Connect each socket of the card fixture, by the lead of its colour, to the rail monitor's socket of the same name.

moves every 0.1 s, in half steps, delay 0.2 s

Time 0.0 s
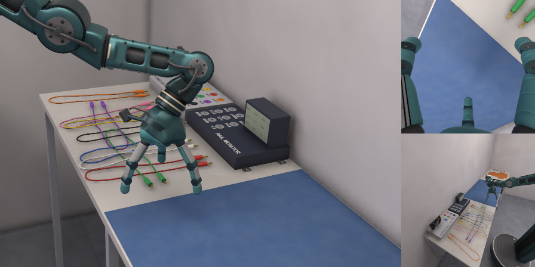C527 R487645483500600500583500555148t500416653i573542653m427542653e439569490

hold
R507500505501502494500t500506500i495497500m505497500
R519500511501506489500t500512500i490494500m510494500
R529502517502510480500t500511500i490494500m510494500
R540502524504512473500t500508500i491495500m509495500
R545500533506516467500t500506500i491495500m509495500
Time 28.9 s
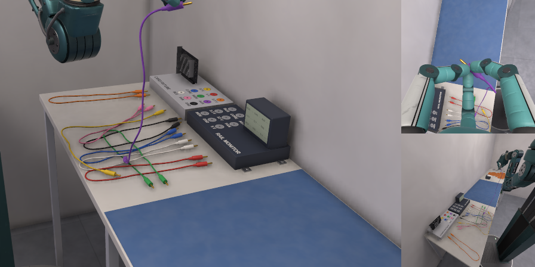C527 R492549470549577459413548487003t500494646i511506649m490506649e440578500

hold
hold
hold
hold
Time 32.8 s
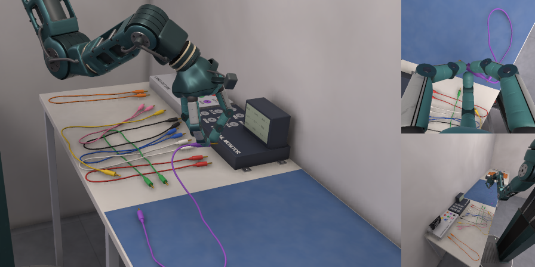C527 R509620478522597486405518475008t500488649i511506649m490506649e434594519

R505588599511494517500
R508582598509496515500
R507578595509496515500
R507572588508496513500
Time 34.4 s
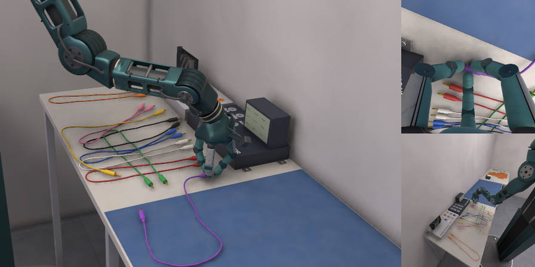C527 R516666526499600501405500469015t500483651i513508650m487508650e437598538

hold
R500492500
R500482500
R500468500
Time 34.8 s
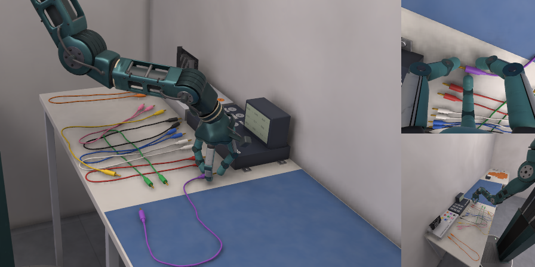C527 R516666526499600501405500469029t500477652i520511652m480511653e437598538

R500456500498496499500t500503500i498499500m503498500
R501446503488482490500t500502499i498499499m503498498
R500444504474462481500t500505498i494496497m508496496
R497442505465446477500t500500501i500500501m501500500
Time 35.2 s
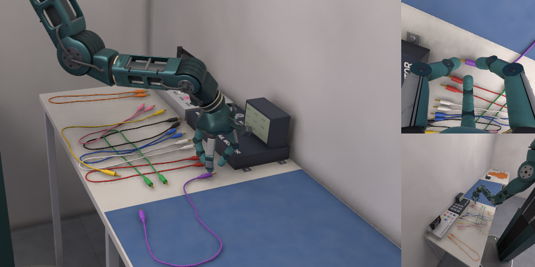C527 R516657526503600497407502464026t500478652i518511652m482510652e434599539

R497440505459434476500t500502500i497499500m503498500
R496444507455428478500t500505498i494497498m506497498
R493448503452428478500t500501500i499500500m499500500
R486454496451428480500i502501502m496502502
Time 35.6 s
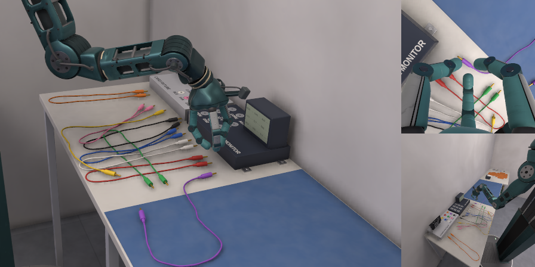C527 R516644527527593475433499426017t500482651i515508651m487508651e426603543

R476460489451428480500i504502502
R463472481450426485500
R455488473451426487500
R455512471457422493500
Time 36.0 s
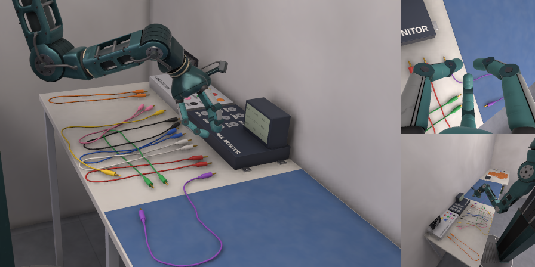C527 R512635524556576466479474406021t500481652i517510652m484509652e415607545

R459534471463418498500
R472554477478416500500
R487566487491418503500
R497566491504430505500
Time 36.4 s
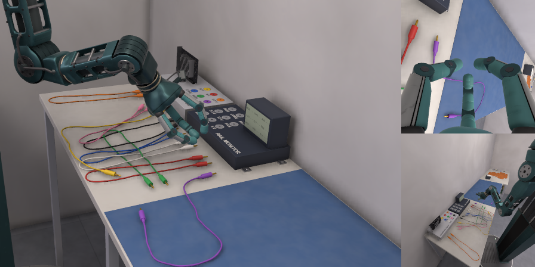C527 R503641519574567488531451419022t500481652i517510652m483510653e410607543

R503558492516444508500
R503544495520460510500
R502532497517476511500
R500518500510488507500
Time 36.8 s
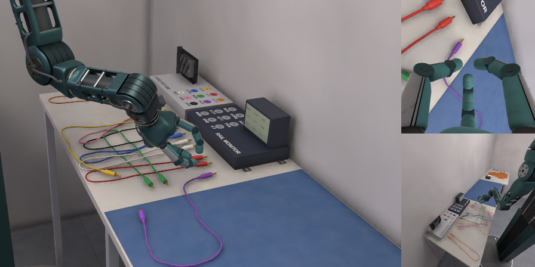C527 R503653519568569525565459436022t500481652i517510652m483510653e422603532

hold
hold
hold
R510506507t500502500i498499500m502499500
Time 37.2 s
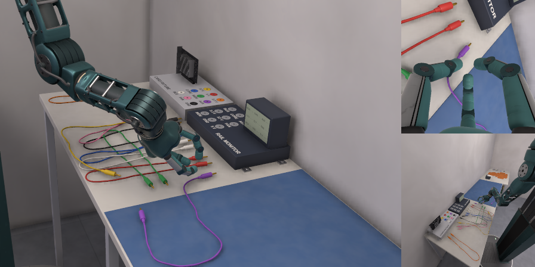C527 R503656519565569532570464438022t500481652i517510652m483510653e426601529

R520512513499498502500t500502499i497498498m504498498
R527516520501494503500t500503499i495497498m506497498
R531520522502490501500t500500501i499499500m501499500
R527524520500492500500t500502500i497498499m503498499
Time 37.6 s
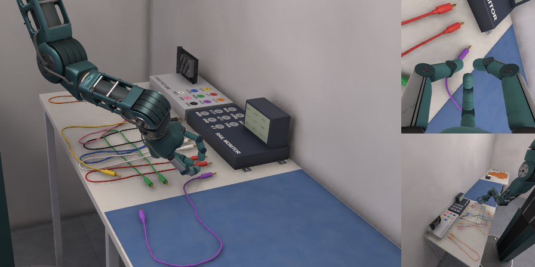C527 R507658521563570533571464439015t500483651i514508651m487508651e429600528

R521526516t500500501i501501501m498501501
R512524510
R505520503
R502514501
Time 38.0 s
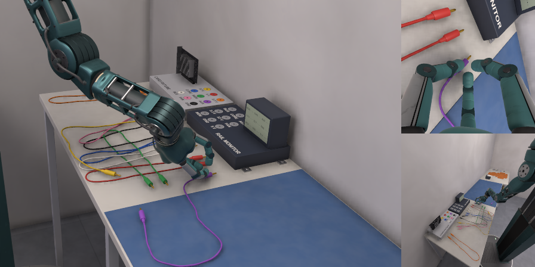C527 R511663525562570536573465442014t500484652i513508651m487507652e434597527

R500512500
R500508500
R500506500t500503500i499499501m502499501
R500506500t500505500i497498500m504498500
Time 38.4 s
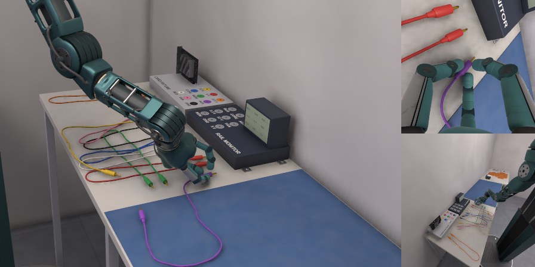C527 R511666525562570536573464442016t500483653i514508652m486508652e436596526

R500508500t500504500i496498500m504497500
R500510500t500501500i499499500m502499499
Rt500503498i496498498m505497497
hold
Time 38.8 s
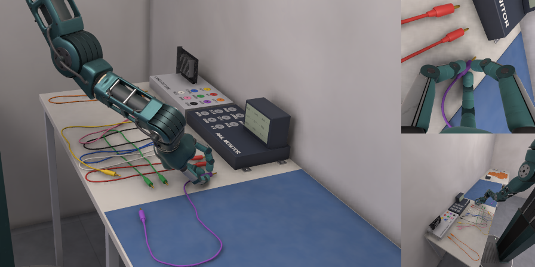C527 R511666525562569536573464442010t500487653i511507652m488507653e436595526

hold
R500502500
R500492500
R500480500
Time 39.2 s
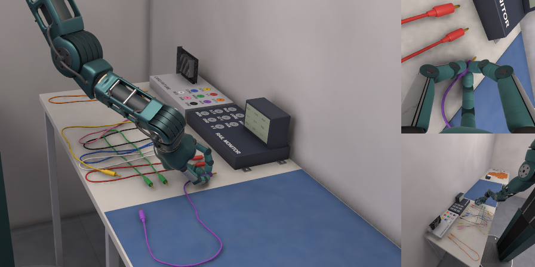C527 R511667525562569536573464442007t500488652i508505651m488507652e436595526

R502468501t500502499i501500500
R501460506m504498498
R505456510500502500500
R517458521500506500500t500503499
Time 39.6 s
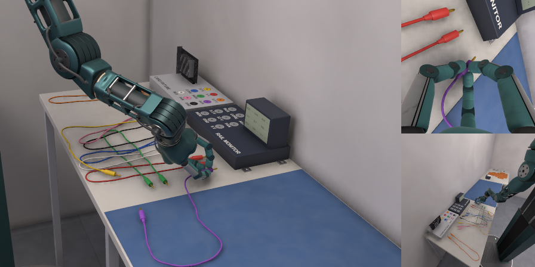C527 R512662525562570535573465442008t500487652i508505650m488507652e435597527

R530466534500506500500
R540478541500506500500
R546488539501506498500
R546496532501504498500
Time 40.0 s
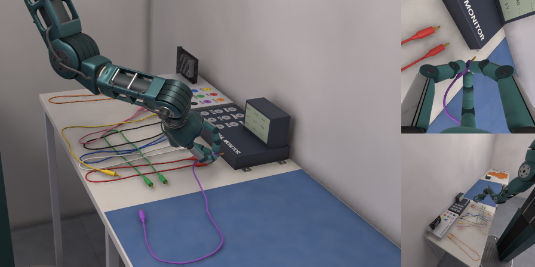C527 R516654531563570533571465439008t500487652i509505650m488507652e434598530

R541502524
R534508517
R526514512
R513516506
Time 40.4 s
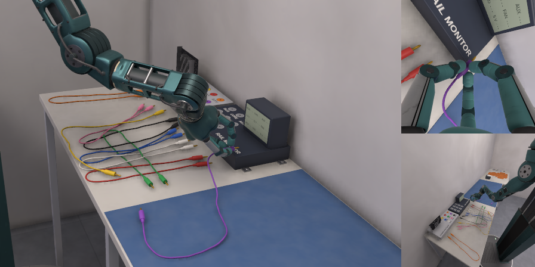C527 R526653537564570532569464438008t500487652i509505650m488507652e440595532

R505514503
R500510500502502497500
R498506499503502495500t500502499m503498499
R497508498503500492500t500501500m501499500
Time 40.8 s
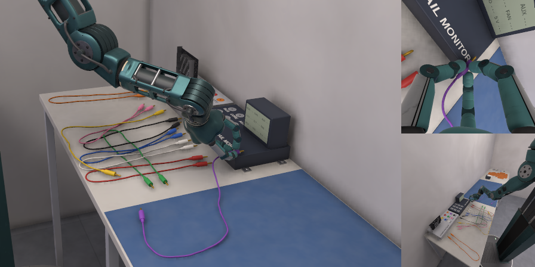C527 R529656538565569532569464437008t500487652i509505650m488507652e444593532

R498508499503500492500t500499500m499500500
R497510501504500493500t500498500i501501500m499501500
R497512501504500493500t500498500i502501500m498501500
Rt500498500i502501500m498501500
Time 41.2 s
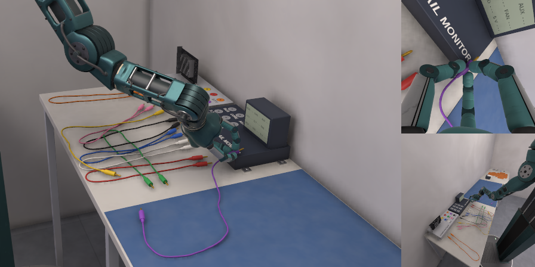C527 R528657538569564534567462436010t500486652i510506651m487508652e442594531

R498506499501500498500
R498504499
hold
R500502500500500500500i498499499
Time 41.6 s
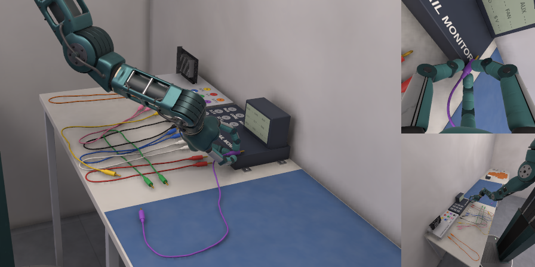C527 R528659538570562535566461435016t500484652i513508651m485509652e441594531

hold
Ri497498499
hold
Rt500503500i502501501m502499500
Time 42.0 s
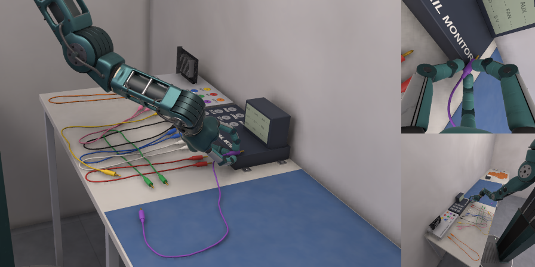C527 R528659538571562535566461435016t500484652i513508651m485509652e441594531

Rt500505500m504497500
Rt500505500i502501501
Rt500505500m505497500
R502500501t500503498i496498498m504498497
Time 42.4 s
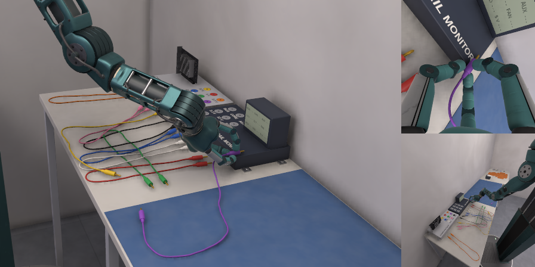C527 R528659538570562535566461435013t500487653i515508652m487507653e441594531

Rt500508495i488493494m511494493
Rt500510494i486492492m514492491
Rt500509495m513493492
Rt500510495i486492492m515492491
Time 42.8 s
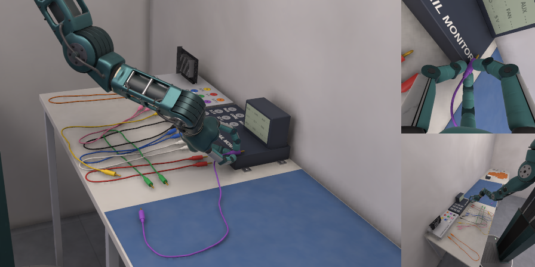C527 R528659538571562535566461435010t500489652i514508651m489506652e442594531

R499502502t500511494i484491491m516491490
Rt500512493i483490490m518490488
R500500500m518491489
R500498500m517491489
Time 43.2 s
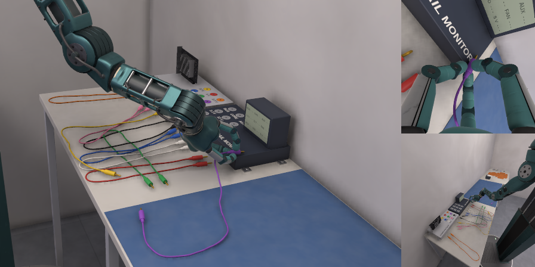C527 R528658538571562535566461435008t500490651i513507651m490506651e441594531

R500492500m517491489
R500484500t500510495i487492492m515493491
R500470500t500507497i490494495m512494494
R501458503497498498500m512494494
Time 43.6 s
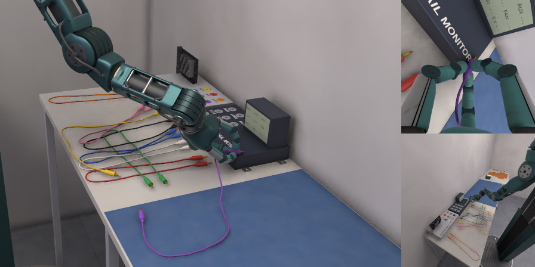C527 R528657538570562535566461436007t500490651i512507651m490506651e441595531

R510448514490488489500t500508496m512494494
R521444526480476480500m512494493
R532448540467462469500
R537456553458450461500
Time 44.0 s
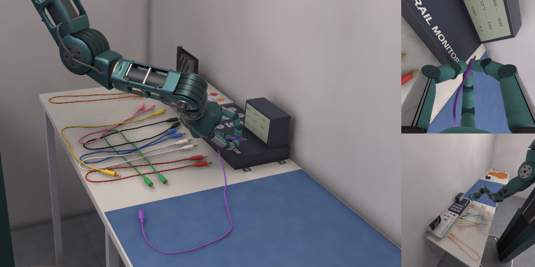C527 R529648540572560536567454442008t500489652i512507651m489506652e439596533

R535460561453444458500
R531462563453442458500t500509495i489494493m513493492
R522466565454440461500i490494494m512494493
R517468566453438462500t500510495i488493493m514493492
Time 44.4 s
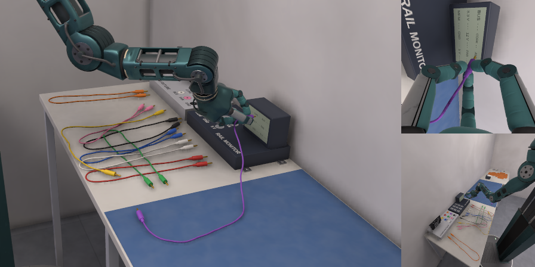C527 R537638551572552545563424486008t500489652i512507651m490506652e442595538

R512472565454436465500t500511494i486492492m516492491
R509476563452436467500t500512493i485491490m517491489
R504480560451436468500m517491489
R501484558450436470500m517491489
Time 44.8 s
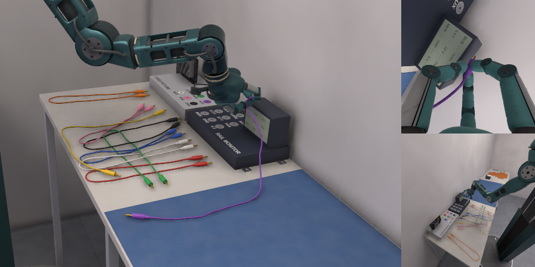C527 R540631567560553561529416545007t500490651i512507651m490506651e446594546

R498488554451436473500
R496492550448436473500
R497496546447438475500
R497500541447438475500
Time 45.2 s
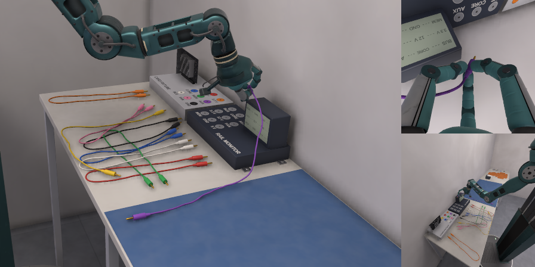C527 R540628579542566563483438577007t500490651i512507651m490506651e448592553

R499502535444438476500
R499506531443440477500
R503508528442442479500
R507510526440442478500
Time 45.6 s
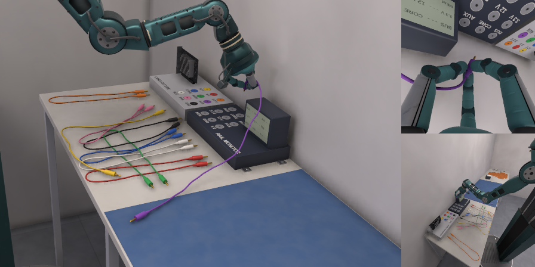C527 R539629586530581550443473578007t500490651i512507651m490506651e448591558

R508512524439444477500
R509516523439446477500
R513526520440452478500
R512538518448460481500
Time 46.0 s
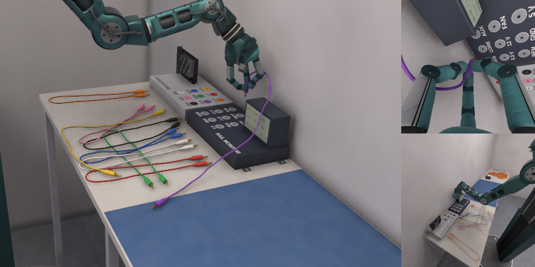C527 R541632591528593522414514549007t500490651i512507651m490506651e448591565

R507554512470476488500
R502568504489490495500t500510495i487493493m514492492
R500560500t500508496i490494495m512493493
R500542500t500509496i489494494m513493493
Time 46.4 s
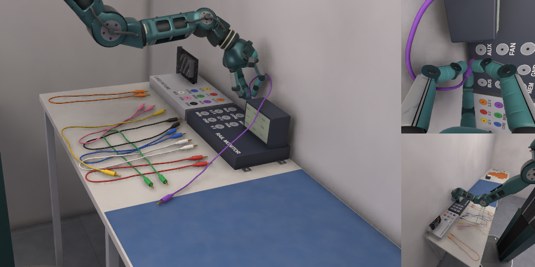C527 R543642593536593501408535519007t500490651i512507651m490506651e445591570

R498522499m512493493
hold
hold
hold
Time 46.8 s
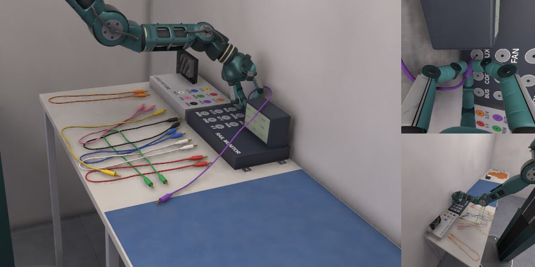C527 R543649593536593501408535519007t500490652i512507651m490506652e446590570

hold
hold
hold
hold
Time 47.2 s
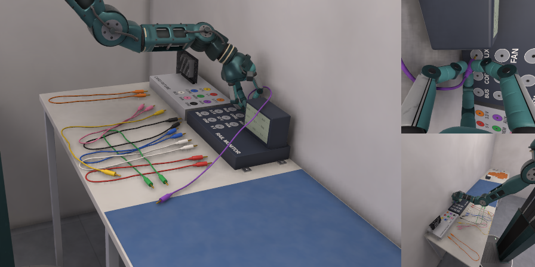C527 R543649593536593501408535519007t500490652i512507651m490506652e446590570

hold
hold
R500500500500498500500
R499502502499490497500
R496502502498484496500
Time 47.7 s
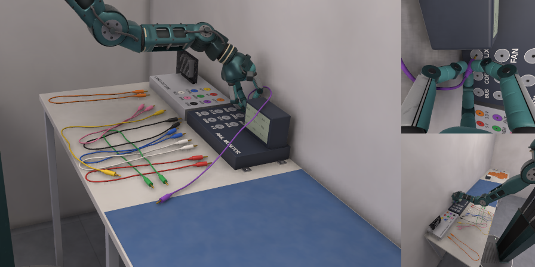C527 R543649593536593501408535518007t500490652i512507651m490506652e446590570

R496504500
R498504499498496499500
R501506498
R501506498
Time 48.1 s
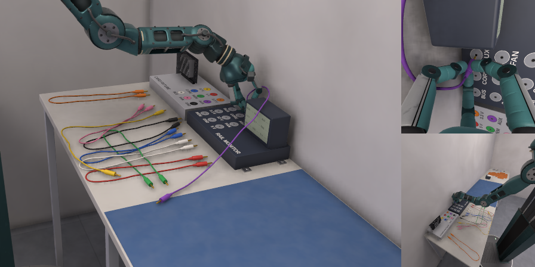C527 R542650593537593502408537511007t500490652i512507651m490506652e444592569

R501506498
hold
R500504500
R500504500
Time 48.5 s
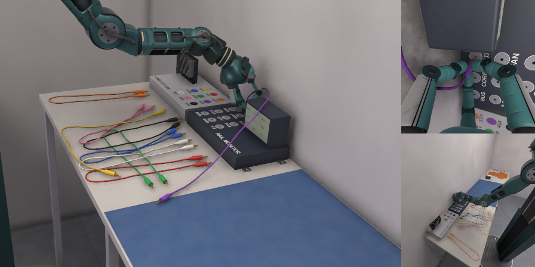C527 R542651593537593502408537511007t500490652i512507651m490506652e444592569

hold
Rt500511495i487493493m514492492
Rt500512493i486492491m516491490
Rt500514492i484491490m518490488
Rt500515491i481489488m520488487
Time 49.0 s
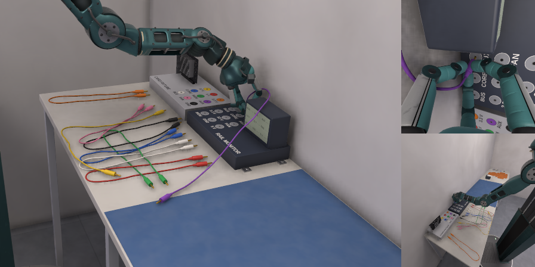C527 R542651593538593502408537511007t500490652i512507651m490506651e445592569

R500502496t500516490i480488487m522488485
R503500492t500517490
R505500492
R505502492
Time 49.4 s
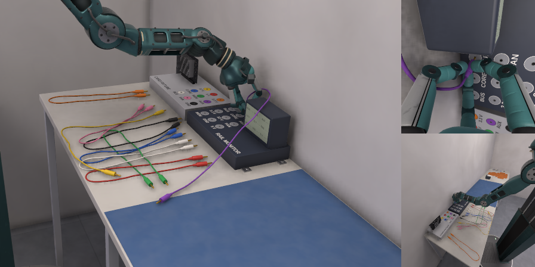C527 R542651592538593502408537511006t500490651i512507651m490506651e445592569

R505504492
R504504491500500500500
R503506492
R502508494
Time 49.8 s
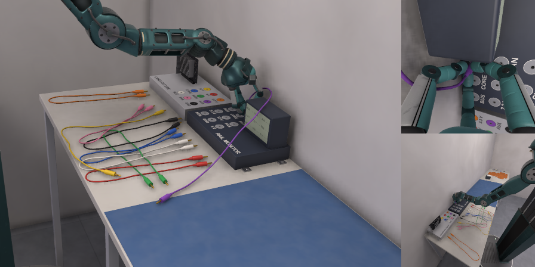C527 R543652591537593503408537511006t500490651i511507651m490506651e445592568

R502510497
R502514497
R502514497
R500514496
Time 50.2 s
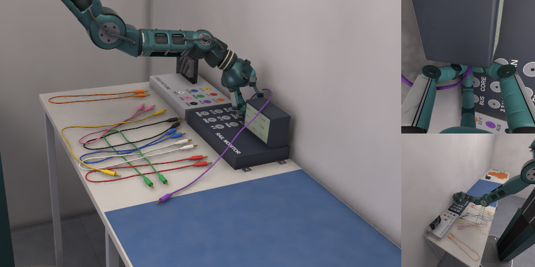C527 R543653591537593503408537511006t500490651i511507651m491505650e445592568

R499518497
R499520497
R501520498
R501522498
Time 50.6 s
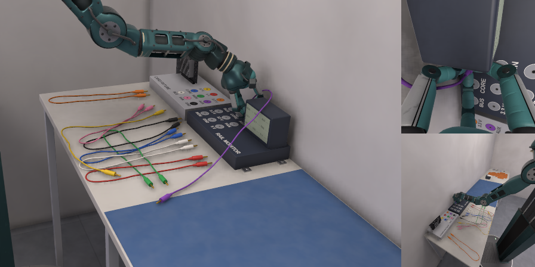C527 R544654591538592503408537511006t500490651i512507651m491505650e446591568

R499522497
R499524497
hold
hold
